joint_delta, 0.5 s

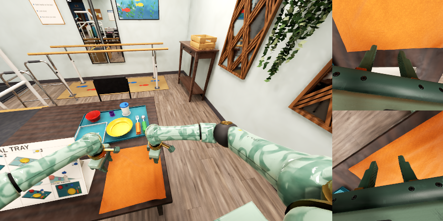R joints 62 20 -86 83 88 -95 -150, 447 -76 70, 0 0 -100, -90 44 0, 46. L joints 63 33 -84 82 90 -89 145, 486 188 71, 1 0 -100, -92 39 -1, 46. Torso joints 376. Base. Head -18 40. Camera 133 -26 678, 73 -24 -64, -31 -95 0

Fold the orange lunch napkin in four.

R501526486580502480479500 L498548494581504484530500 B500500500
